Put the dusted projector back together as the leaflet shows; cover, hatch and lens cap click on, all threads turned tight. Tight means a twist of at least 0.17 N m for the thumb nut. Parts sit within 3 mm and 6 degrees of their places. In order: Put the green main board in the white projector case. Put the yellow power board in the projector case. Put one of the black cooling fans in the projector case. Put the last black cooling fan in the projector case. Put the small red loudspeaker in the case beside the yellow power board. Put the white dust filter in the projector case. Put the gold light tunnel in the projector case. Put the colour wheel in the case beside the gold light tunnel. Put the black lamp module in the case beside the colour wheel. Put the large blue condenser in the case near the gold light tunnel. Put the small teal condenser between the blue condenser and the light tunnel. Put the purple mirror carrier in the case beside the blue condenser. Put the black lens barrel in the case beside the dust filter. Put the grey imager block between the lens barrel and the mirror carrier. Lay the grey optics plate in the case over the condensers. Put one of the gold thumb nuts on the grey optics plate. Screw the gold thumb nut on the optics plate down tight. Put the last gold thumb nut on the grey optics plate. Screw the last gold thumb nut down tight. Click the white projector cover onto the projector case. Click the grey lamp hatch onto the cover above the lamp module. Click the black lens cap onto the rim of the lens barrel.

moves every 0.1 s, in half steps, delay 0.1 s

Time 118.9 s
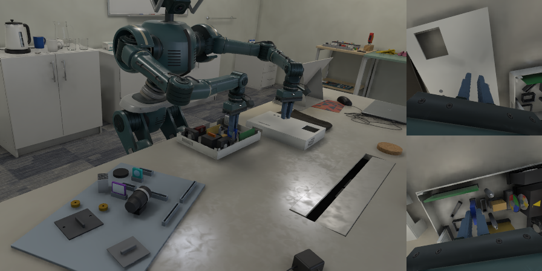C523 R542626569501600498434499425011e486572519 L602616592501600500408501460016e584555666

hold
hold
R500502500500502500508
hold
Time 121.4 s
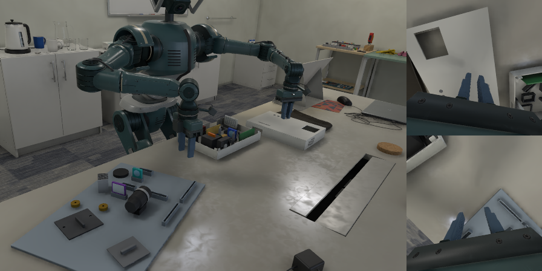C523 R492618490501600501561500421046e419559495 L602616592501600500408501460016e584555666

R380502446499440502500
R375502455499442502500
R389504468499448502500
R410502475500458500500
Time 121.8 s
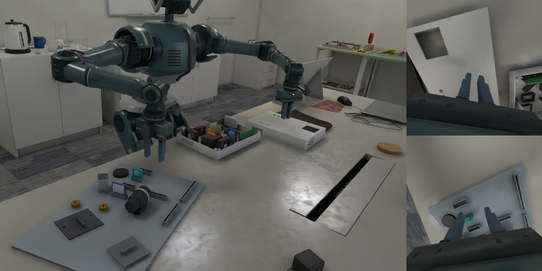C523 R467619479500600501588500452046e399554502 L602616592501600500408501460016e584555666

R447500486500474500500
R478500494
hold
hold
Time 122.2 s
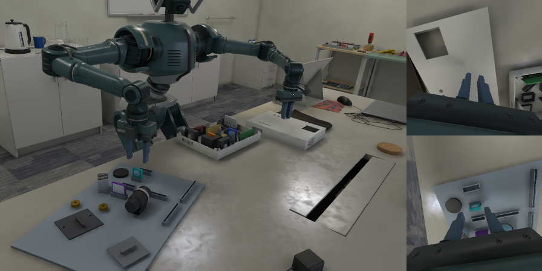C523 R458619476500600501594500466046e390552507 L602616592501600500408501460016e584555666

R502526496
R502550496
R503556499
R503546499498500499500
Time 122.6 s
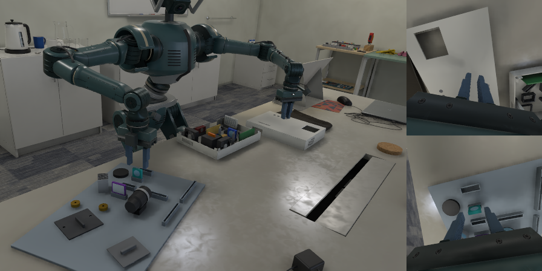C523 R458625476500600501594501466046e391553506 L602616592501600500408501460016e584555666

R500528500
hold
hold
R500498500500500500496
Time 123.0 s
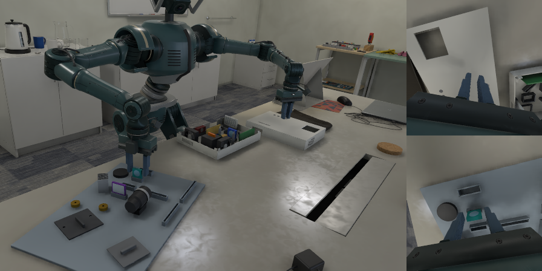C523 R458630476500600500594500466046e392554505 L602616592501600500408501460016e584555666

hold
R500500500500500500496
R500500500
R500500500500500500496
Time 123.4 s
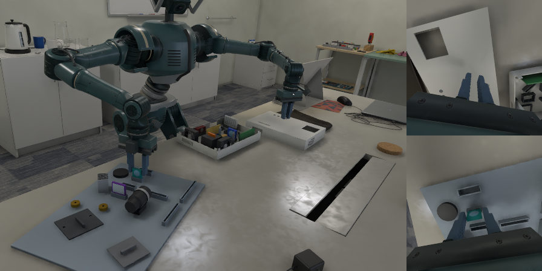C523 R458630476500600500594500466038e392554505 L602616592501600500408501460016e584555666

hold
R500500500500500500496
hold
R500500500500500500496
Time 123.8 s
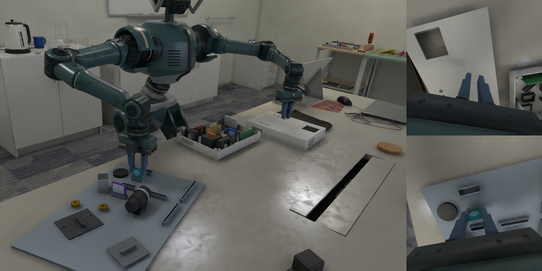C523 R458630476500600500594500466031e392554505 L602616592501600500408501460016e584555666

hold
R500500500500500500496
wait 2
R500486500
R500468500
R500442500
R508430502
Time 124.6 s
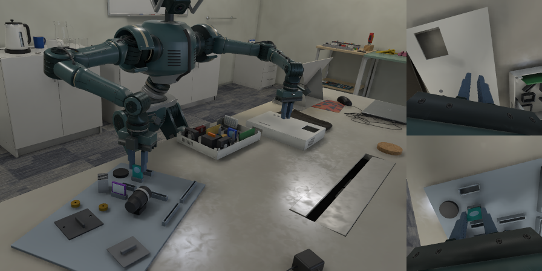C523 R458626476500600500594500466031e391553506 L602616592501600500408501460016e584555666

R549452514500504500500
R594488531502508501500e567516461
R619504543501510503500e588516453
R620498545500512500500
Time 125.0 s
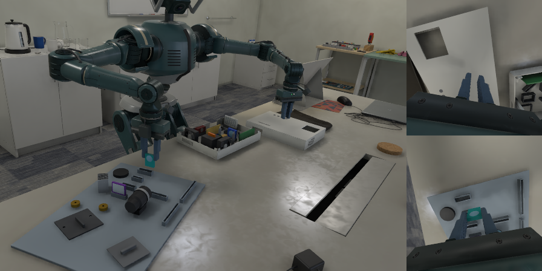C523 R471618480500600501593501462031e396554503 L602616592501600500408501460016e584555666

R614490554498512499500
R611484561500512500500
R605480569500510500500
R599478575501510498500
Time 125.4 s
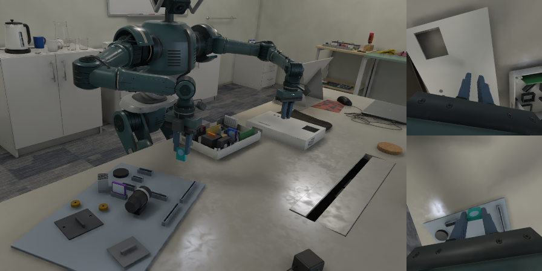C523 R495616492499600500589501455031e417557495 L602616592501600500408501460016e584555666

R595478584501510498500
R592478587500512500500
R583478592500512500500
R575478599500510500500
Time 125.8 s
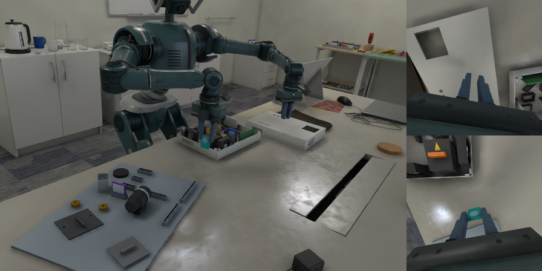C523 R514611510499600500585500448031e438558494 L602616592501600500408501460016e584555665

R568482605503510499500
R565486610503510499500e596492525
R560492612500512500500e594494531
R552498615500512500500
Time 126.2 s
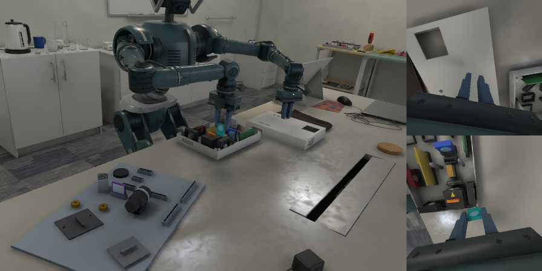C523 R528607532500600500581500442031e458558498 L602616592501600500408501460016e584555665

R543508620500510500500
R536512616500510500500
R526520600500510500500
R514522577
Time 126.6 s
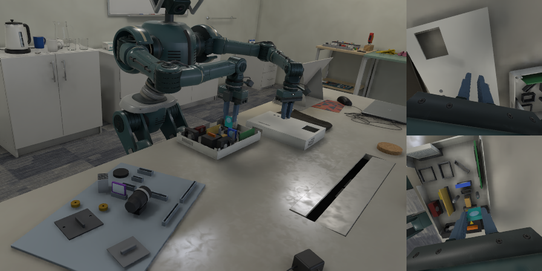C523 R537609557499600500576500435031e477559507 L602616592501600500408501460016e584555666

R506516543503502499500
hold
R500500500
hold
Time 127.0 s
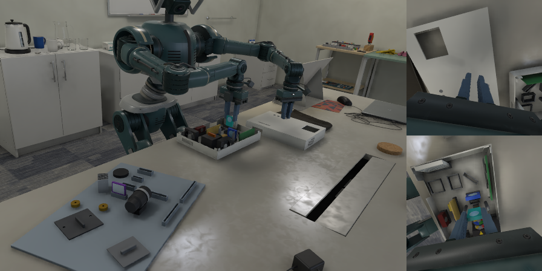C523 R538612565500600501575501434031e483561513 L602616592501600500408501460016e584555666

hold
R500500500
R500514500498502499500
R500538500
R500558500
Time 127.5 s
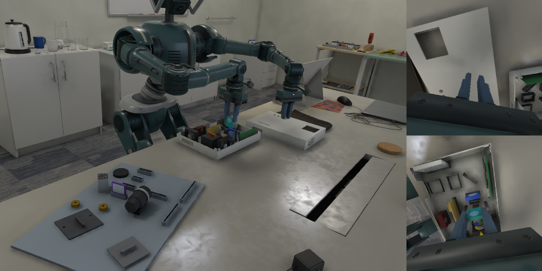C523 R538614565500600500575500433031e483562513 L602616592501600500408501460016e584555666

R502564501499500497500
R502550501
R500524500
hold
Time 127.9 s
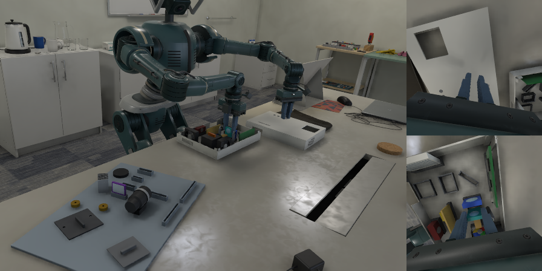C523 R538625565501600500575499433031e482567513 L602616592501600500408501460016e584555666

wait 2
R500500500
R500502500
R501506498
R501510498
R500512500
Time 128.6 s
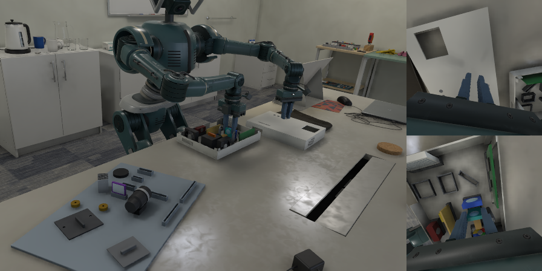C523 R538626565501600500575499433031e482568513 L602616592501600500408501460016e584555666

R499512502
R500512500
R500510500
R500510500
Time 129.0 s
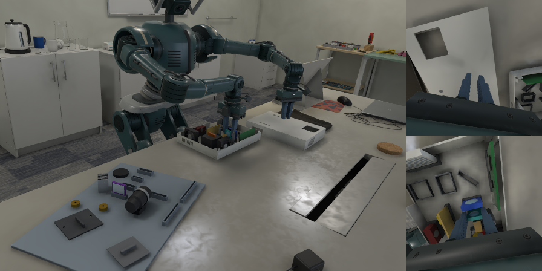C523 R538628564501600499575499433031e482569514 L602616592501600500408501460016e584555666

R500508500
hold
hold
R500502500501500498510
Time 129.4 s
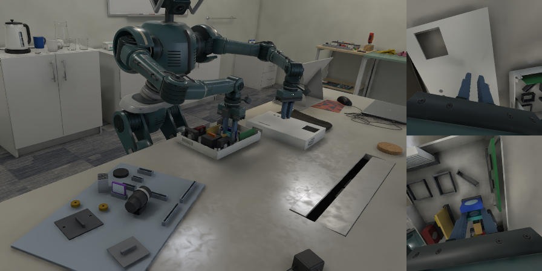C523 R538629564501600500575499433031e482570514 L602616592501600500408501460016e584555666

R500502500501500498509
hold
hold
R500482500
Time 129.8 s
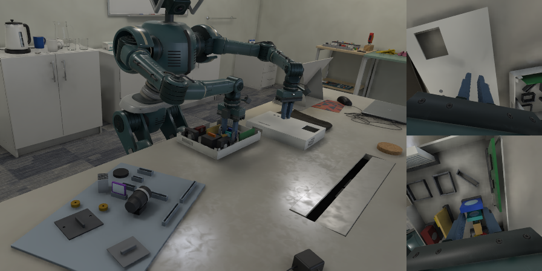C523 R538630564502600500575499433040e481570513 L602616592501600500408501460016e584555666

R500438500
R500414482500504500500
R497440435499516502500
R493478393499526502496
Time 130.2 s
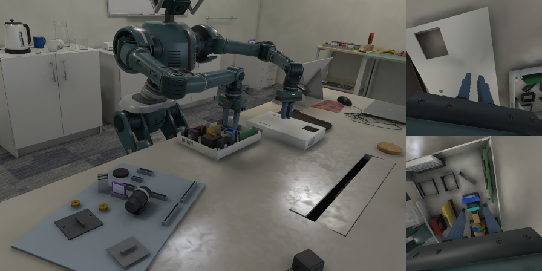C523 R538618562502600500573498432040e481565512 L602616592501600500408501460016e584555666

R487498372500530500500
R481500372500528500496
R474502373500530500500
R467502376500530500496
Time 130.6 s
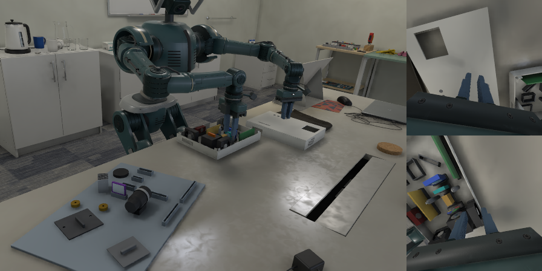C523 R535617536502600500558499418032e469562503 L602616592501600500408501460016e584555666

R457502380499528502500
R449502383499528502496
R442502384500530500500
R436502386500530500497
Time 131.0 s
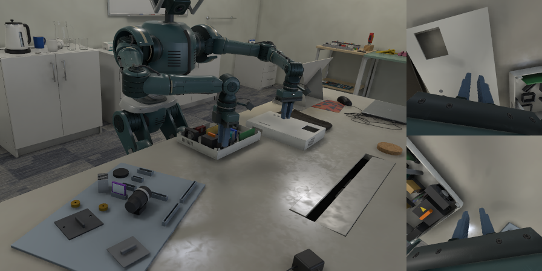C523 R526617511501600500539499408024e453561497 L602616592501600500408501460016e584555666

R429502392500528500500
R424502398499528502500
R417500404499528502500
R413500408500526500500
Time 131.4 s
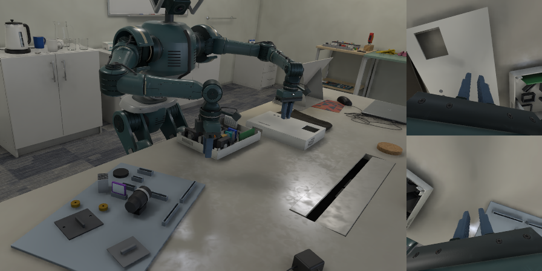C523 R511617488500600500519500402021e437560494 L602616592501600500408501460016e584555666

R407502412500528500500
R403502419500528500500e428486508
R398502426500526500500e429480511
R391500431500526500500e430482513
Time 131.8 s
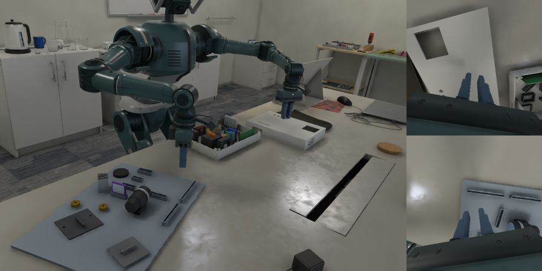C523 R491617470501600500499500400021e421559495 L602616592501600500408501460016e584555666

R386502438499528502500
R386500442500528500500
R382500449500526500500
R387500458502524501500
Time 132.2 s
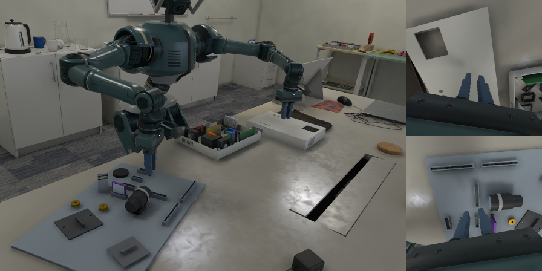C523 R467618457501600500479500402021e406555498 L602616592501600500408501460016e584555666

R404502468501520503500
R431502478499514502500
R466500488500508500500
hold
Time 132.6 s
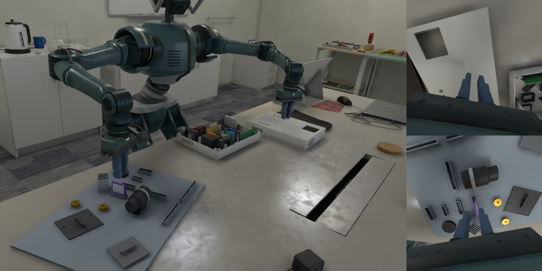C523 R449618451500600500467500406021e396554503 L602616592501600500408501460016e584555666

hold
hold
R498524504497500501500
R496548503496500500500
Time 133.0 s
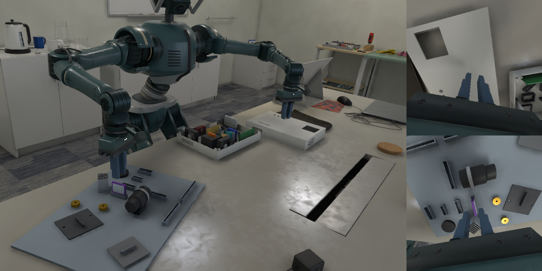C523 R449618450501600501466501406021e396553503 L602616592501600500408501460016e584555666

R495556502
R498546499
R500528500
R500512500
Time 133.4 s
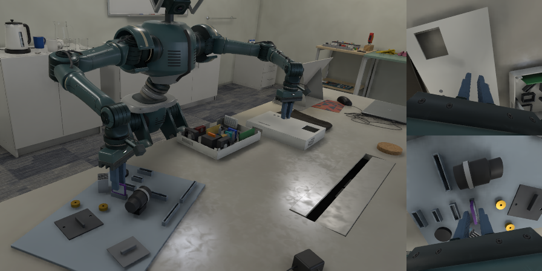C523 R449629451500600499466499406021e396555503 L602616592501600500408501460016e584555666

hold
R500500500500500500496
hold
hold
R502500501498500499496
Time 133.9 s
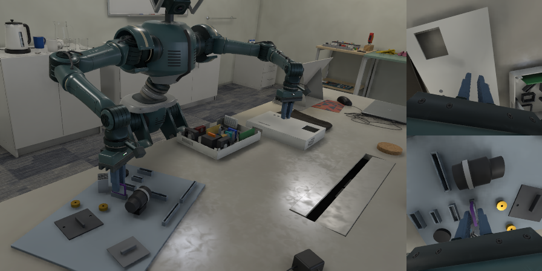C523 R448629451500600499466499406017e396555503 L602616592501600500408501460016e584555666

hold
R500500500499500502497
hold
R500500500500500500497
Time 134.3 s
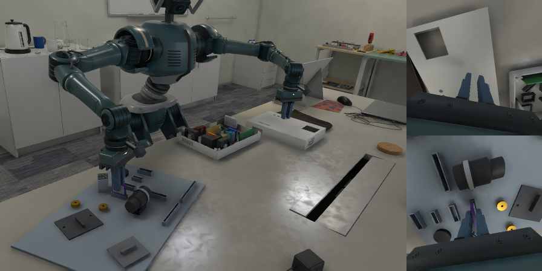C523 R449629451500600498466498406010e396555503 L602616592501600500408501460016e584555666

hold
R500500500500500500497
hold
hold
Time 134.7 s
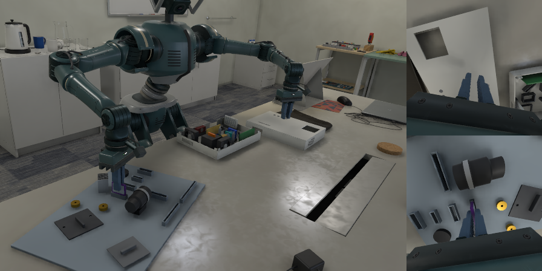C523 R449629451500600498466498406006e396555503 L602616592501600500408501460016e584555666

R500500500500500500506
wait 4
R500484500 L518500522
R500464500 L537500544
R500428500 L549500556e496494538
